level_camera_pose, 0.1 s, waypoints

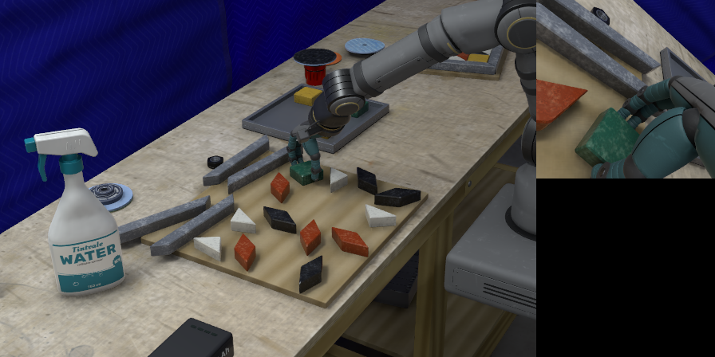R 38 770 1406, 0 100 0, -49 0 87, 46, tips 12 9 105, 20 68 105, 5 68 105. Base. Camera 802, -2 49 87, 100 4 0
R510692601500600500451500587046t500500500i500500500m500500500 B500500500

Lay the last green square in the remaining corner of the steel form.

R510692601500600500450500587030t500502500i500496500m500498500
